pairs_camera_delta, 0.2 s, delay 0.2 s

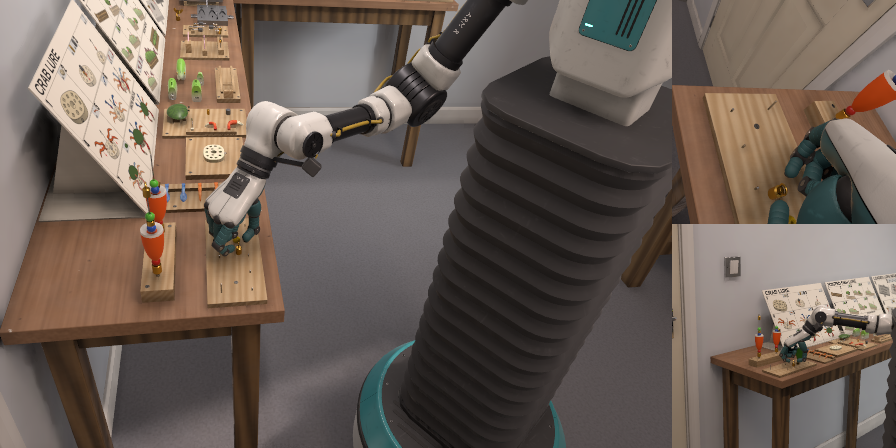R -174 41 994, -10 78 62, -58 46 -67, 12, tips 18 28 106, 17 66 107, 6 44 74, -10 40 66, -21 39 59. Base. Camera 691, 10 -78 -62

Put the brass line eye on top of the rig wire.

position x=-1 y=+7 z=+5 rotation rx=+0.0 ry=+0.0 rz=+0.1 grip=+1 index index_x=+0 index_y=+0 index_z=+0 middle middle_x=+0 middle_y=+0 middle_z=+0 ring ring_x=+0 ring_y=+0 ring_z=+0 little little_x=+0 little_y=+0 little_z=+0 | base forward=+0 left=+0 turn_left=+0.0
